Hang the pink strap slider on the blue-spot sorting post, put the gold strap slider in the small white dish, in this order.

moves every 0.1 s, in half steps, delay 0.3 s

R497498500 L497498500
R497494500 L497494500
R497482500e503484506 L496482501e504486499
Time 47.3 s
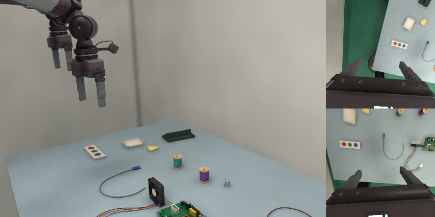C516 R446554472500600500566500425110e413469405 L403537550500600500566500425110e325463549

R497466500e503466506 L494468500e504470502
R496452501e501456507 L494454500e504460499
R494448500e500456506 L496450498e506458494
R496450498e500456506 L497452500e507460493
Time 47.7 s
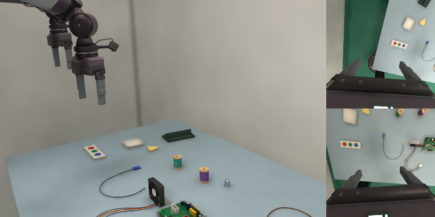C516 R447550472500600500566500425110e413465405 L403533550500600500566500425110e325459549

R497456500e501458507 L497456500e507462496
R499458501e501458507 L497458500e506462497
R497458500e503460506 L497460500e504462499
R496460498e503460506 L496462501e506462500
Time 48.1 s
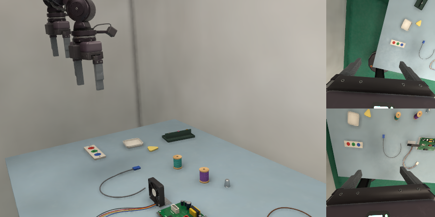C516 R446539472500600500566500425110e413456405 L402523550500600500566500425110e325450548

R496462498e506460506 L494462500e506464500
R497470500e507464507 L496470498e507466504
R497484500 L497486500e506482503
hold
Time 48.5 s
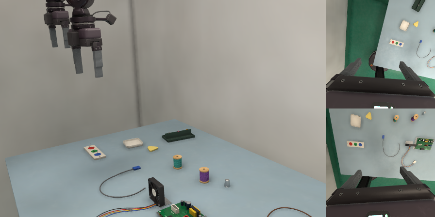C516 R446531472500600500566500425110e413447405 L403514550500600500566500425110e325441549

hold
hold
hold
hold
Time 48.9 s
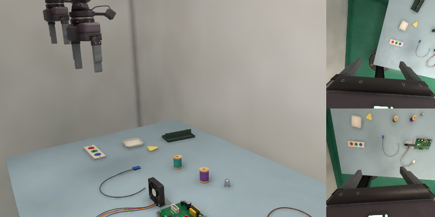C516 R447529472500600500566500425110e413444405 L403513550500600500566500425110e325438549

R496498501 B501495500
B502484500
B504472500
B505462500
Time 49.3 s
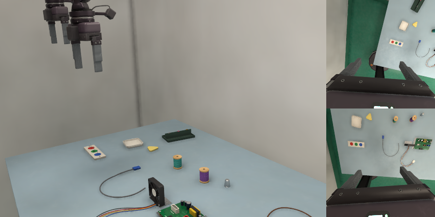C516 R447529472500600500566500425110e414444405 L403513550500600500566500425110e326438549

L507498487 B507455500
B507453500
B507454500
R491496503 B506459500
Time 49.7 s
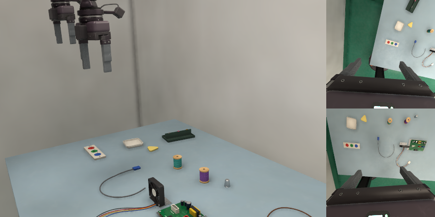C516 R456529464500600500566500425110e422444398 L412513542500600500566500425110e334438542

B504468500
B502479500
B501491500
B503496495
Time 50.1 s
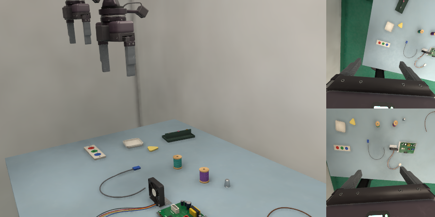C516 R474529449499600500566501425110e440444383 L430513527499600500566501425110e351438527

B508493484
B515486472
B521479460
B525473450
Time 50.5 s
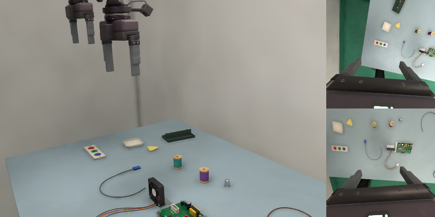C516 R475528447500600500565500424110e442444381 L432512525500600500565500424110e353438525

B529468441
B532464434
B534461429
B536460426
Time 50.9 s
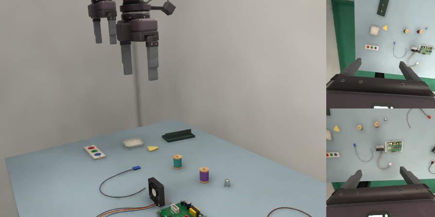C516 R493529423499600500552500415110e448444363 L462513507500600500552500415110e386438519

B536460425
B535460426
B534461428
B533464433
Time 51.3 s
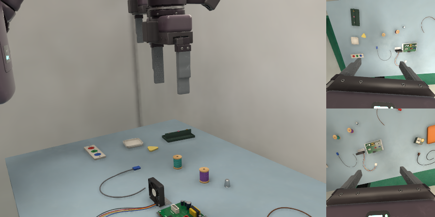C516 R508529385500600500531500405110e452444336 L498512474500600500531500405110e426438503

B529468440
B525473449
B520479459
B515485470
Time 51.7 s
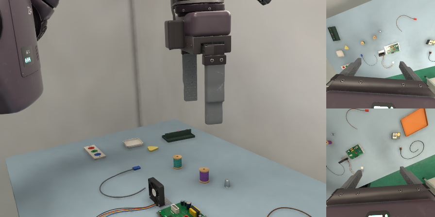C516 R516529347500600500511501401110e450444311 L524513436500600501511501401110e459438480

B510491481
hold
hold
hold
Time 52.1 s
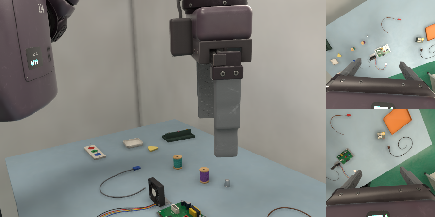C516 R516529329500600500501500400110e447444300 L533512417500600501501501400110e473438468

hold
hold
hold
hold
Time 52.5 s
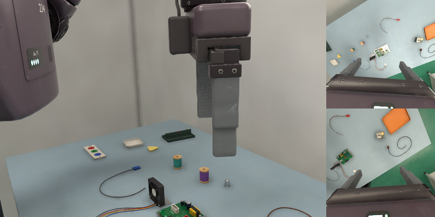C516 R516528330500600500501500400110e447444300 L532512418500600500501500400110e473438467

hold
hold
L492510524500498500460
L489524544500496500460
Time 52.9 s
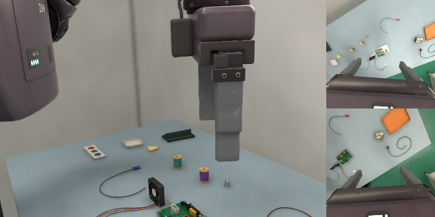C516 R516529329500600500501500400110e448444300 L533513417500600500501500400110e473438467

R499500501 L487538565500494500460
L485546583500494500500
L484550593500494500500e494518578
L482550594500492500460e487518573
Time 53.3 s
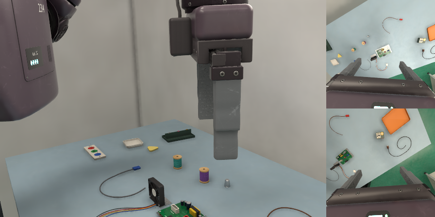C516 R516529329500600500501500400110e448444300 L532518425500600501504501400110e474440476

L479550594500492500468e486522572
L481552593500494500500e484526568
L484552593500494500500e483528563
L484552593500492500500e484538565
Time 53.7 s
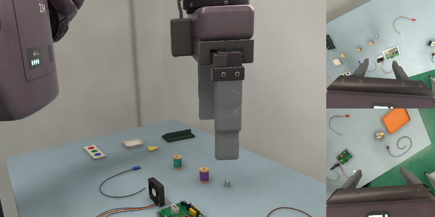C516 R516529330500600500501500400110e447444300 L528529446500600500509500400053e471444494

L482552594500492500500e484548568
L482554594500492500500e480544560
L482552594500492500500e475540552
L484552593501494499500e475550552
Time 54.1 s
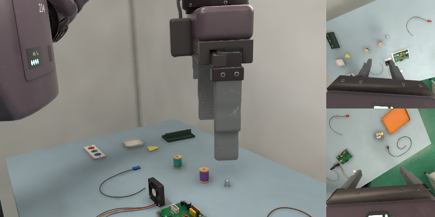C516 R516529329500600500501500400110e448444300 L525541466500600500515500401050e466452510

L482552592501494499500e475552549
L482550592500492500500e473552545
L484552593501492501500e472554540
L484552593501492499500e469552535
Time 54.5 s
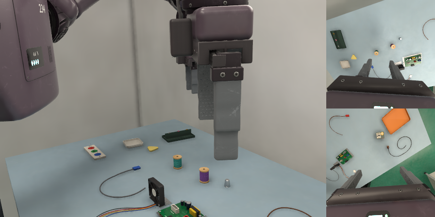C516 R516529330500600500501500400110e447444300 L522553487500600500520500402050e459463522

L484552593501492499500e467550532
L482550592500494500500e474550525
L482550592500494500500e477544519
L484552590501492499500e477542516
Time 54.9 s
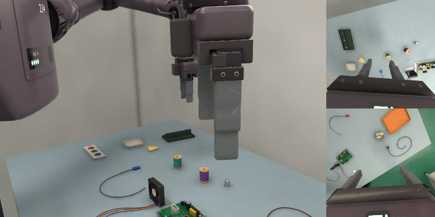C516 R516529330500600500501500400110e448444300 L518565508500600500526500403050e451475531

L484552590501492499500e486542511
L482552592503492500500e488534508
L482550592503492500500e496526504
L485550589500494500500e504520502
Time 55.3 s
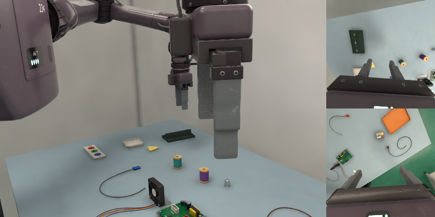C516 R516529330500600500501500400110e448444300 L515577528500600499531499405050e445485535

L484550584500494500500e511522500
L485548577501492499500e516522496
L490542554501494499500e519522493
L494532528501496499500e516520496
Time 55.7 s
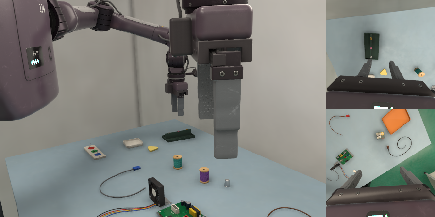C516 R516529330500600500501500400110e448444300 L512589549499600500536500407050e445491536

R497498497 L496516510
hold
hold
hold
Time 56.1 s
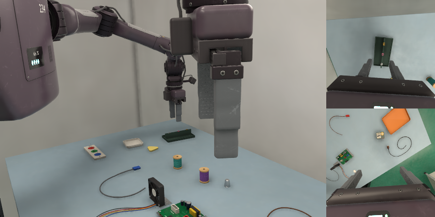C516 R516529330500600500501500400110e448444300 L510597557500600500539500408050e447494535

L499498499
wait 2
L499496496
hold
L497496497
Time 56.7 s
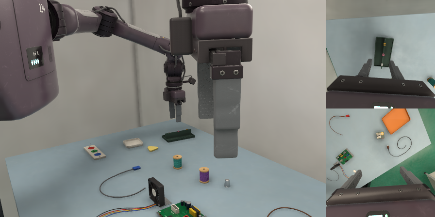C516 R516529330500600500501500400110e448444300 L510597557500600500539500408050e447494535

hold
hold
L506518494500500500468
L513540493500502500500
L510546493
